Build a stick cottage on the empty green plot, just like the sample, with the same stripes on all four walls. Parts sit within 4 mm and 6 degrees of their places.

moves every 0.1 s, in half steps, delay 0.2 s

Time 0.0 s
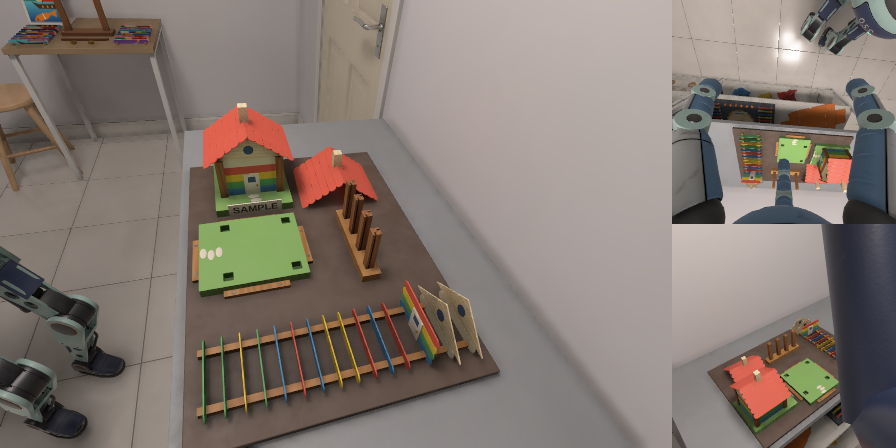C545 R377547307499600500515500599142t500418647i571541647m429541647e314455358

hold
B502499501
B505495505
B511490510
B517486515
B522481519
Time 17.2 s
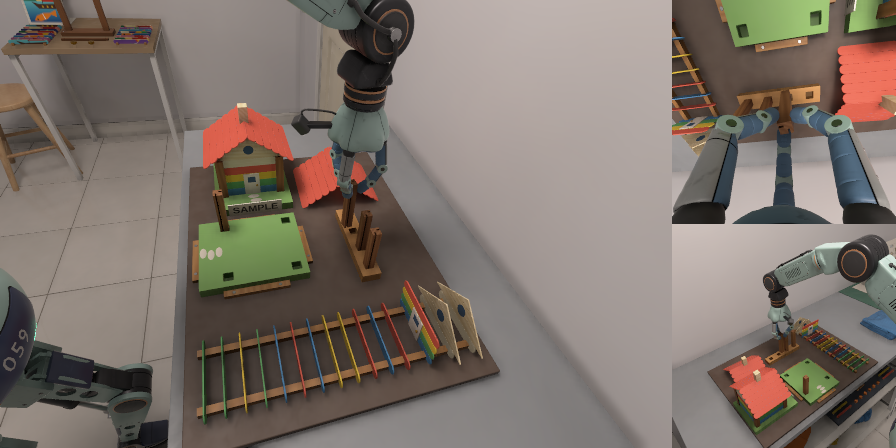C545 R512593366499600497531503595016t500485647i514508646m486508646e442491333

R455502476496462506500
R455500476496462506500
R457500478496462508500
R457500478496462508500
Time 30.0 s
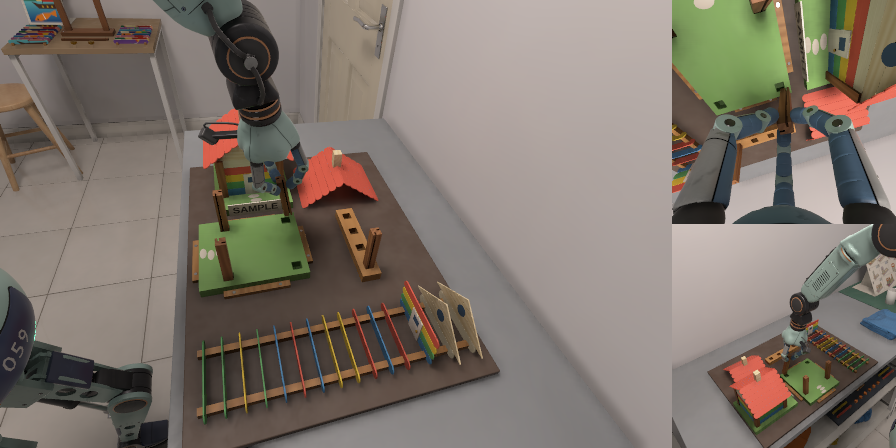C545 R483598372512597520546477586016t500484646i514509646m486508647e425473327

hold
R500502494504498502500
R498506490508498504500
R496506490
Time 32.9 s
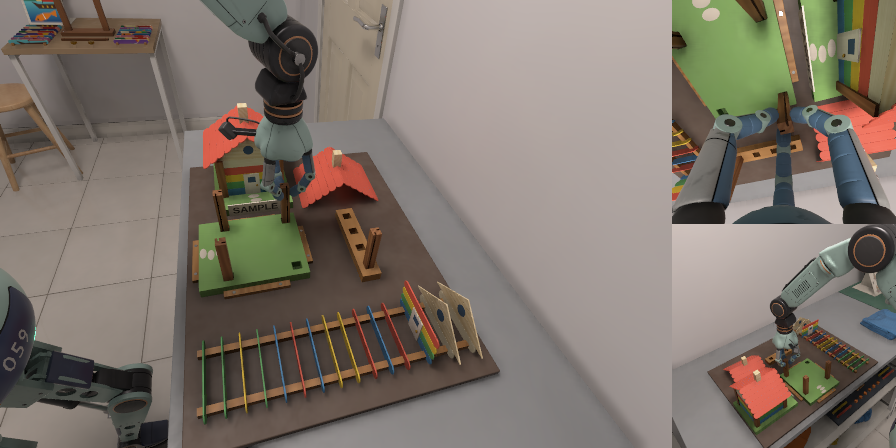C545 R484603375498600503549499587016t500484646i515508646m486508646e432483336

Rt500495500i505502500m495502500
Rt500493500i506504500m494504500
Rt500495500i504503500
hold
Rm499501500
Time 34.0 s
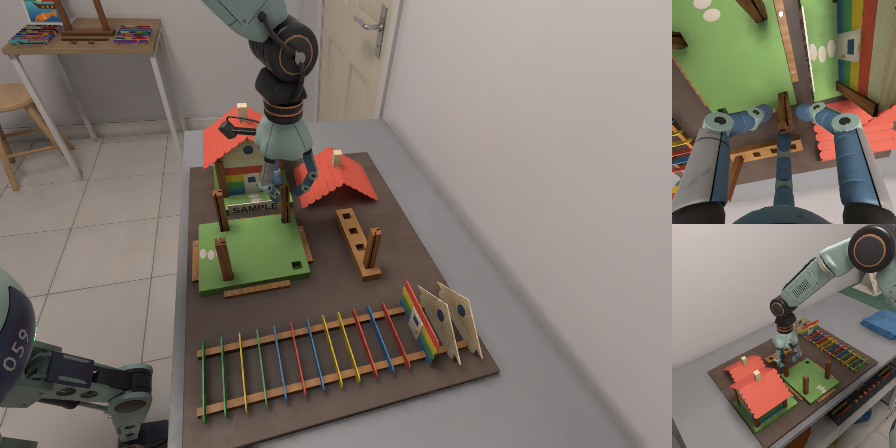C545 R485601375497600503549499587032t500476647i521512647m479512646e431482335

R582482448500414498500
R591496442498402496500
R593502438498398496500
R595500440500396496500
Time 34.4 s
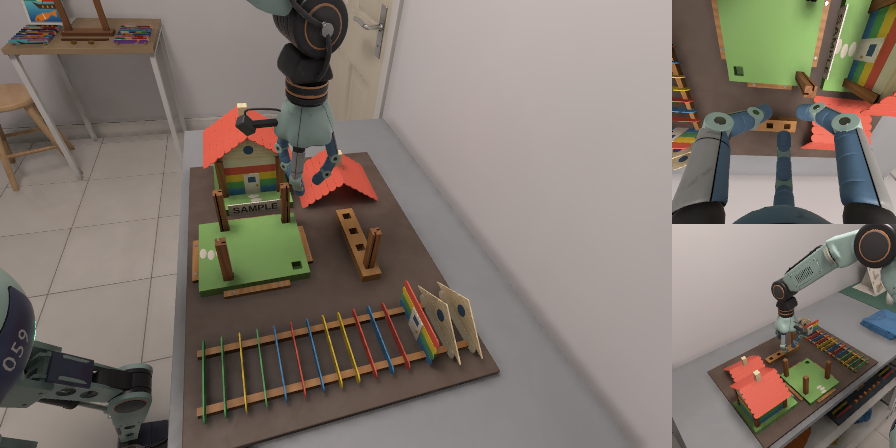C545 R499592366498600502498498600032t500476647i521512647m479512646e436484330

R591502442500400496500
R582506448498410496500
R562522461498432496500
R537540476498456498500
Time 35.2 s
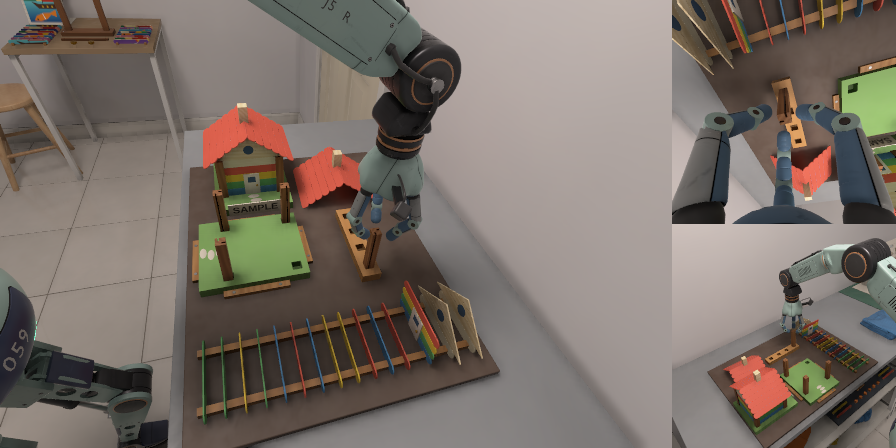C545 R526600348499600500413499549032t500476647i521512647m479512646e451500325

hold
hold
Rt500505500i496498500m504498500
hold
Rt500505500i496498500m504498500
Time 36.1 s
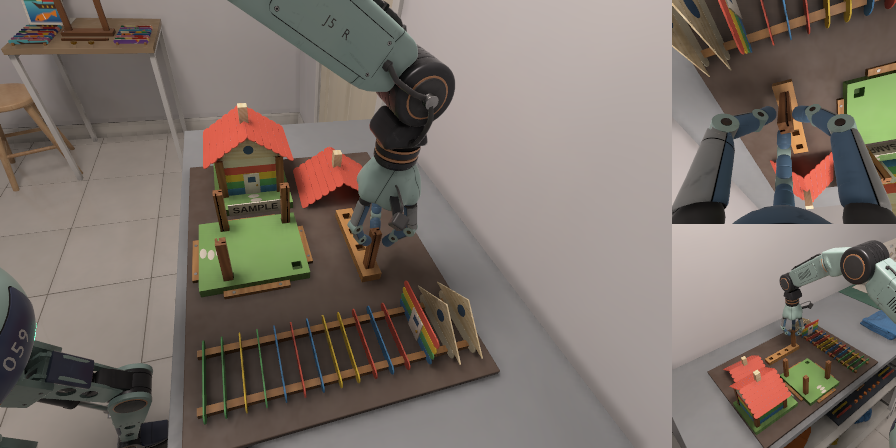C545 R526603348500600500413500549022t500482647i517510647m483510646e452501325

Rt500502498i496498498m503498498
Rt500503498i495497497m504497497
hold
R500490502
R500472502i497498498
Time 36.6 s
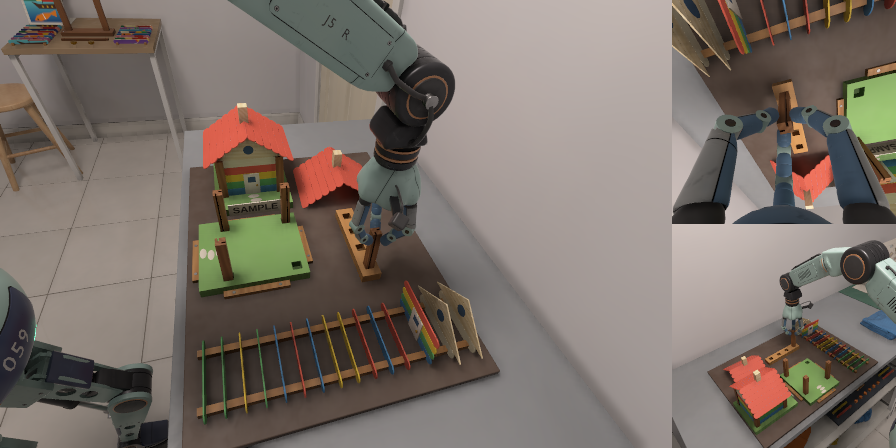C545 R526603348500600500413500549016t500484647i514508647m486508646e452501325

R498460500500504500500
R494458500500514498500
R490468500500526498500
R486482501498534498500
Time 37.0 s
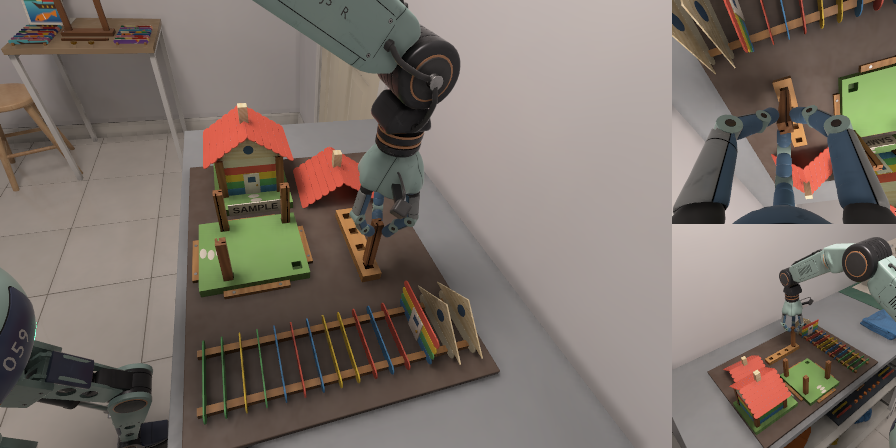C545 R525595348500600500415501553016t500484647i514508646m486508646e449497324

R484492501498538498500
R484498499498540498500
R484498499500538498500
R484500501500538498500
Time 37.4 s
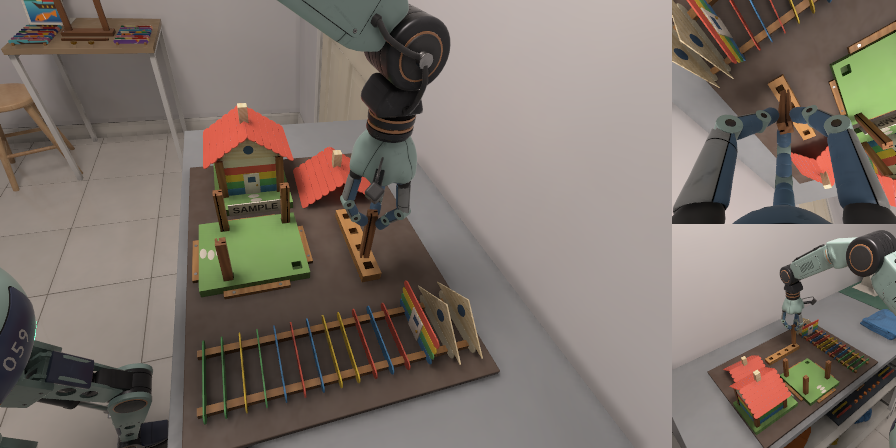C545 R522593349502600499430502572016t500484647i514508646m486508646e447493324

R484500501500538496500
R484502499500540496500
R482500499500540498500
R484500501500538498500
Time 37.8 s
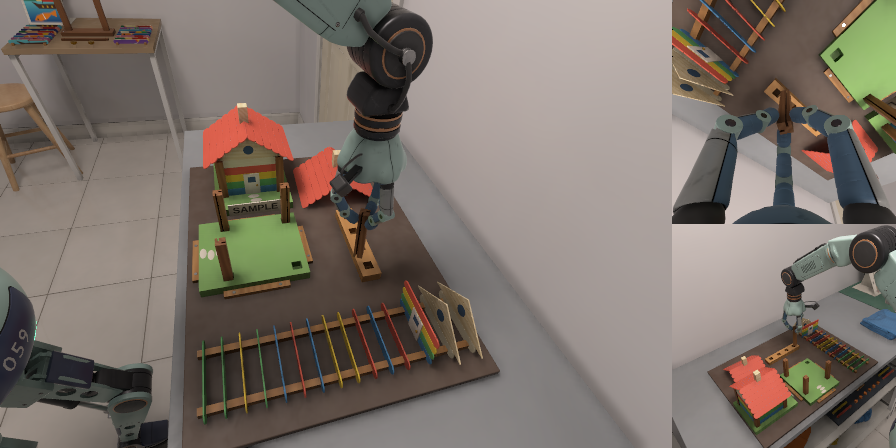C545 R519593348504600498454504589016t500484647i514508646m486508646e444490324

R484500501500538496500
R484500499500540496500
R484500499500538496500
R484502499500538496500i497497498m503499499
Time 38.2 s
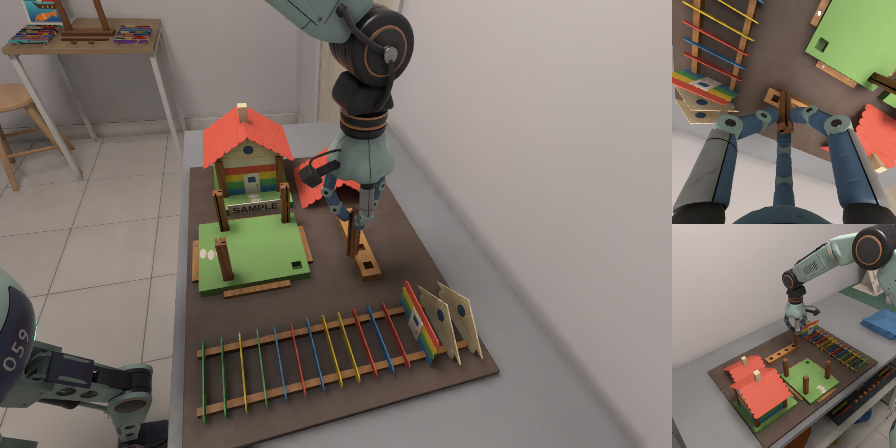C545 R515593349506600496483505598016t500484647i514508646m486508646e441487325

R484502501502538496500
R484500501502538496500
R484500499502538496500
R484500499502540496500
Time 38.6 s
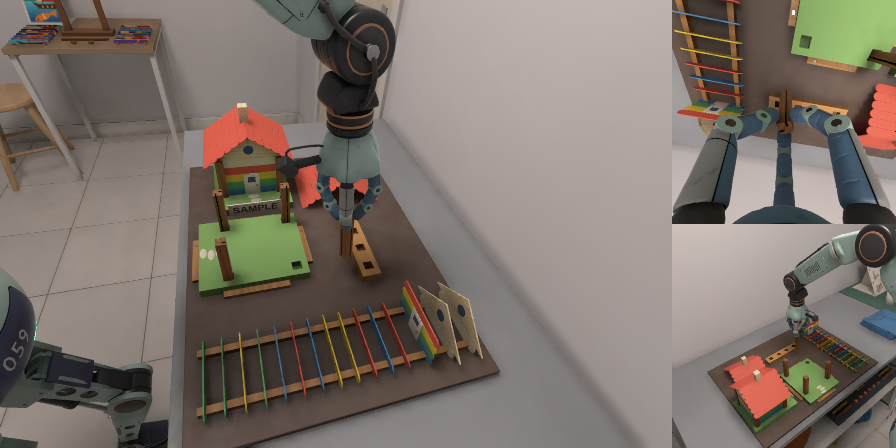C545 R512593349508600495512504599016t500485647i515507646m486509646e439484325

R484500501502540496500
R484500501502538496500
R484500499502538494500t500504498i496498499m502497499
R484500499502538494500
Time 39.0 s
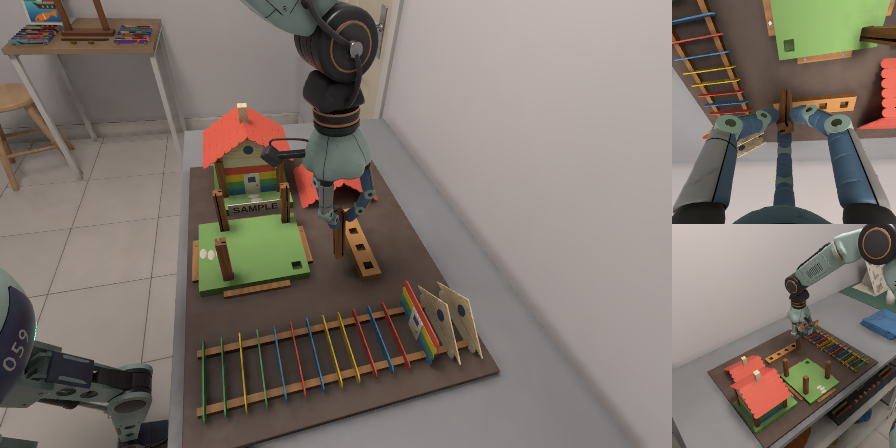C545 R508593349510599494541501591016t500485647i515507646m486509646e436482325

R484500501502538496500
R484502501504538496500
R484502501504538494500
R482500499502538494500
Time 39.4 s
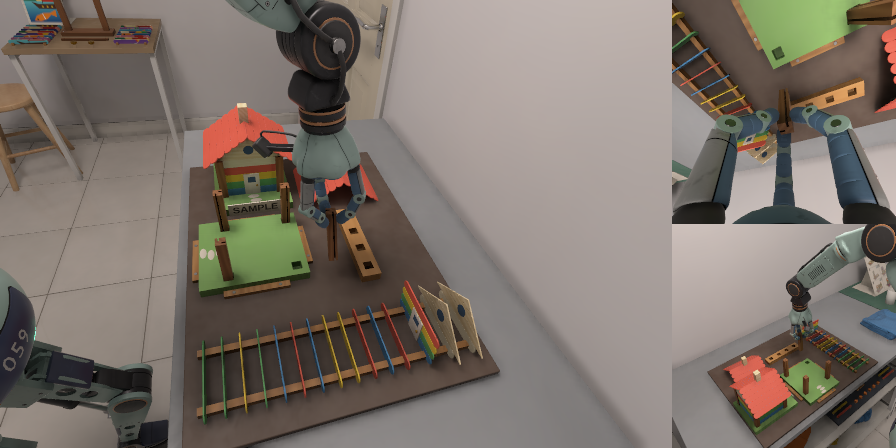C545 R505593349512599493566498575016t500485646i514508647m485508646e434479325

R484500499504540494500
R484500499504540494500
R484500501504538496500
R484500501504538494500
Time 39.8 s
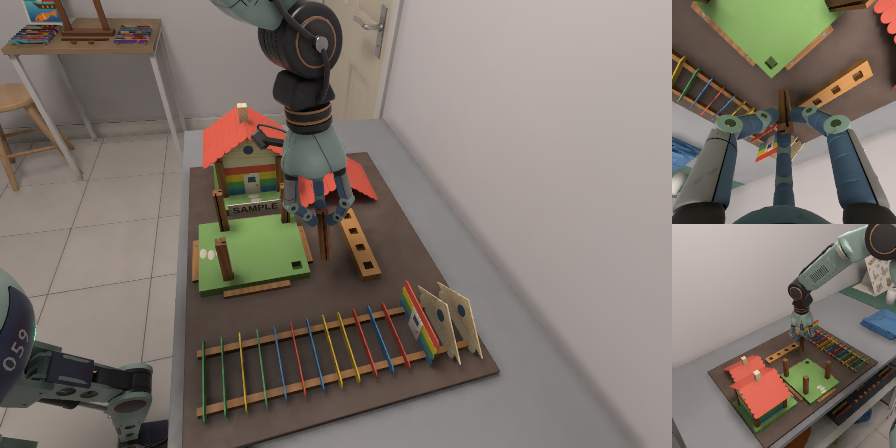C545 R502594348514599492585492553016t500485646i514508647m485508646e431477325

R482500501504538494500
R482500499504538494500
R484502499504538494500
R484502501506538494500
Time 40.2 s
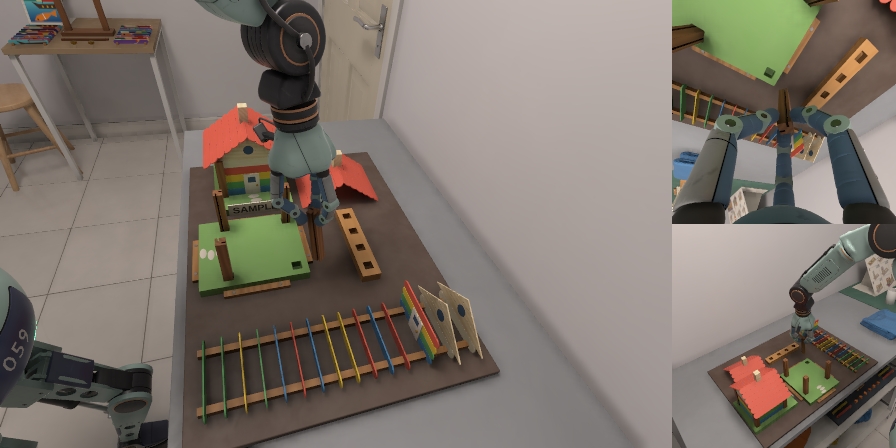C545 R498593349516598491596487526016t500485646i514508647m485508646e429475325

R484500501506538494500
R484500499504538492500t500503499m504498498
R484500499504538492500
R484502501506538494500
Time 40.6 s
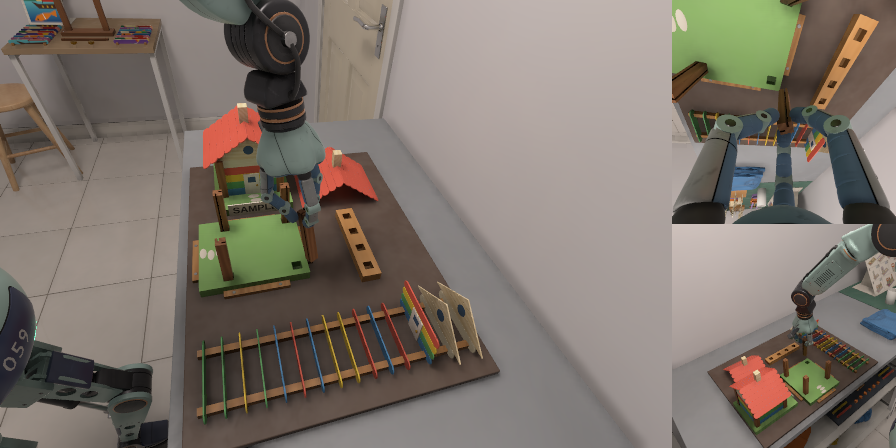C545 R494594349518598490598482497016t500485646i514508647m485508646e426474325

R484504499506538494500
R484506499506538492500
R486512501506532492500
R488524501504526496500
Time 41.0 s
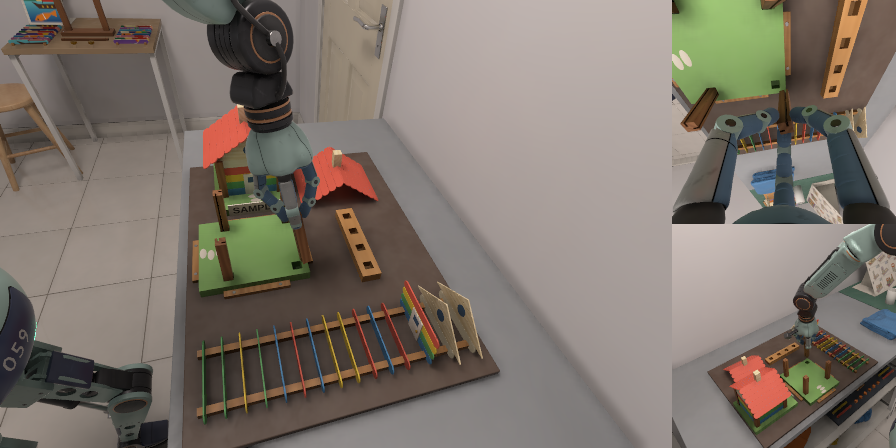C545 R491595348521597488591477465016t500485647i514508647m486509646e424472325

R494524500502516498500
hold
hold
hold
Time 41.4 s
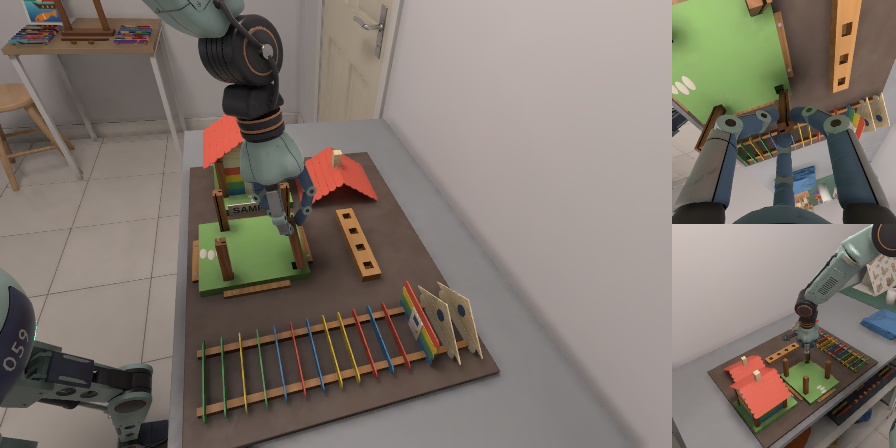C545 R489598349521597487585475453016t500485647i514508647m486509646e425473326

hold
R496502502500502498500
R492506504
R494506504
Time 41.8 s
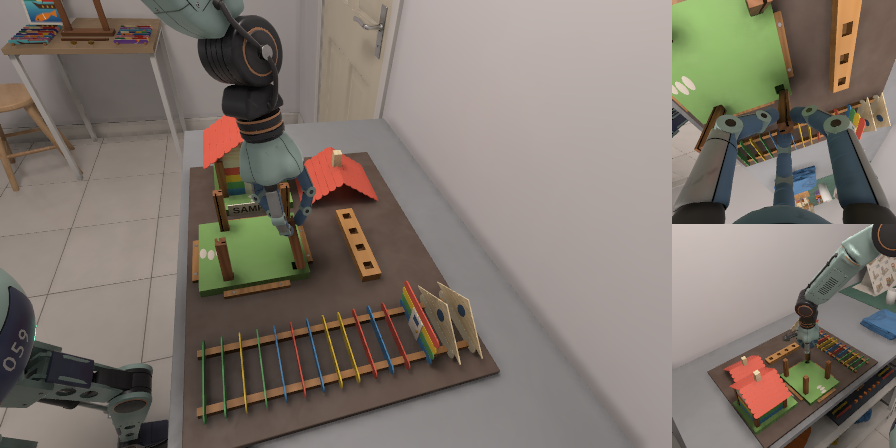C545 R489598349521597487585475453016t500485647i514508647m486509646e425473326

R496504504
R496504504
R494502504
R492502504i496497498m502497499
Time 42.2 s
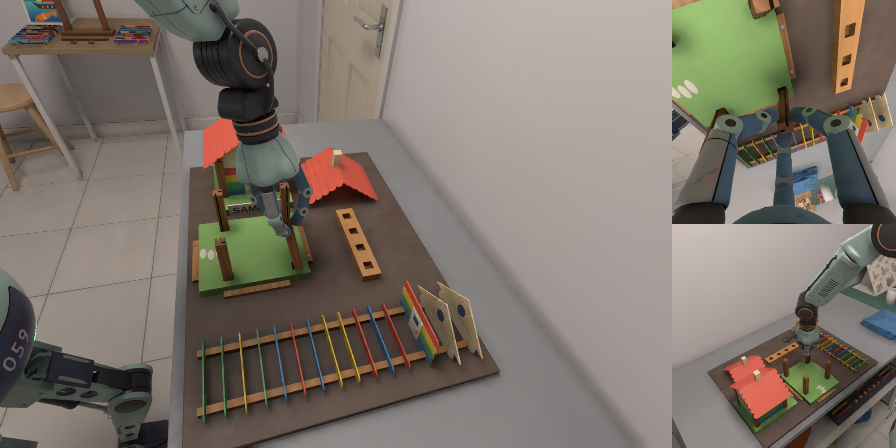C545 R488599349522597487584475452016t500485647i514508647m486509646e425473327

R492500504500500502500
R504500496506500510500
R518498491511500521500
R525500487513500525500
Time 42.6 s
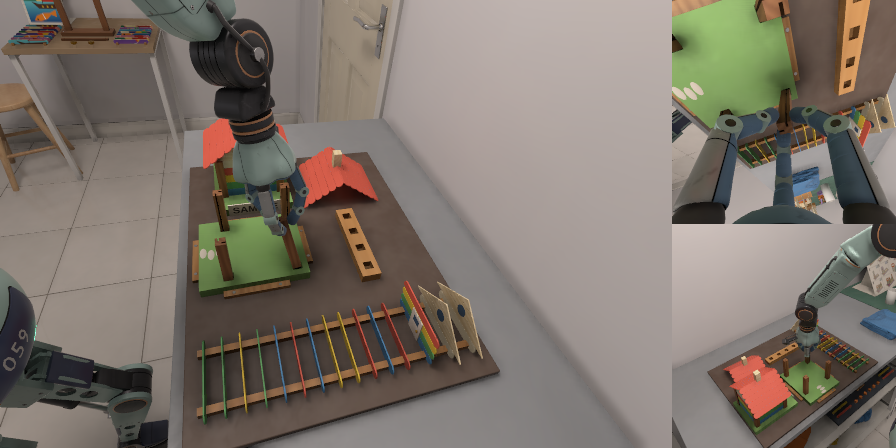C545 R486600350521597488585476452016t500484647i514508647m485508646e424473327

R525502487513500523500
R518502491511500517500
R512504495508500510500
R506502496504500504500
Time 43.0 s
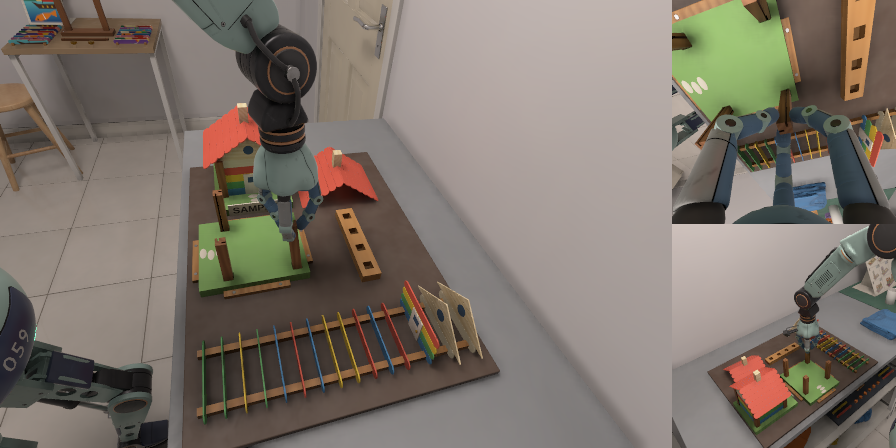C545 R491600348504600497587495451016t500484647i514508647m485508646e430476324

hold
hold
hold
R502510500
R504518498
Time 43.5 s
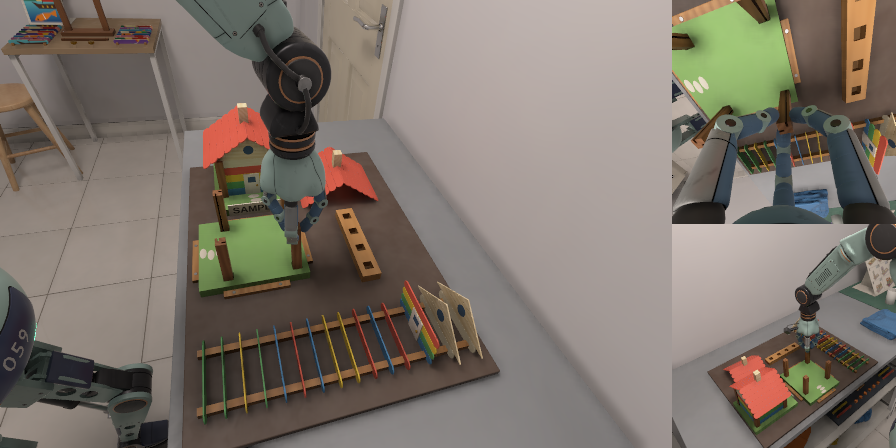C545 R492600347501600499587499450016t500484647i514508647m485508646e432478323

R504514498i497497498m504499498
hold
hold
Rt500503499i498498499m502498499
